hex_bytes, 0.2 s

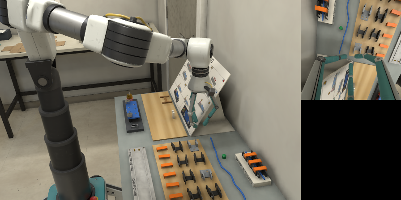R 151 617 913, 0 100 0, -99 0 17, 29, tips 0 -21 200, 18 10 199, -18 10 199. Camera 715, -3 49 87, 100 5 0

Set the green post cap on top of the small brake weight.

99A6328248107EF694D61800800800800800800800800800
